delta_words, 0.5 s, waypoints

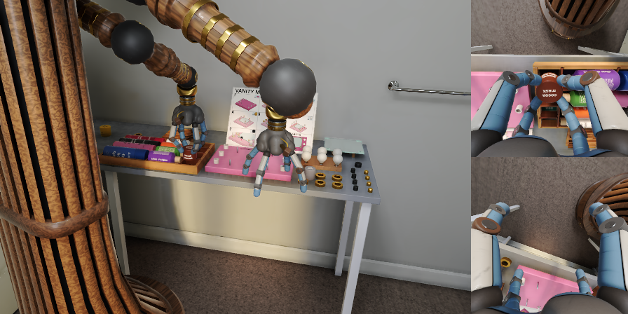R 136 558 1094, 0 100 0, -84 0 55, 195, tips 0 -110 179, 109 0 179, 0 109 179, -109 0 179. L -177 554 1353, 0 100 0, -84 0 -54, 52, tips 0 34 179, 35 0 178, 0 -37 180, -37 0 179. Base. Camera 653, 1 40 92, 100 -2 0

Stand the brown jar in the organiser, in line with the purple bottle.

R right 0t500500500 L down 12 away 1 tipaway 0 close 15t500489495i487500495m499516493r515501494 B500500500
